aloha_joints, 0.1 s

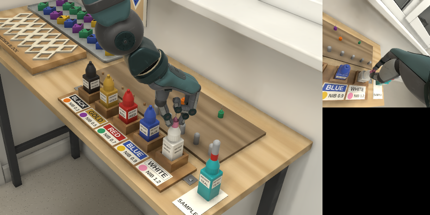R joints 14 47 112 -16 1, 595 -121 122, 1 1 -100, 96 -27 0, 1, tips 15 36 124, 15 60 126, 7 44 67. Torso joints 757. Camera 206 -633 606, 46 67 -58, 84 -53 6
[0.252, 0.812, 1.963, -0.281, 0.025, 0.01, 0.015, 0.036, 0.124, 0.015, 0.060, 0.126, 0.007, 0.044, 0.067, 0.757]

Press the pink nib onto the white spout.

[0.252, 0.790, 1.966, -0.258, 0.024, 0.01, 0.016, 0.034, 0.124, 0.016, 0.059, 0.125, 0.007, 0.044, 0.067, 0.757]
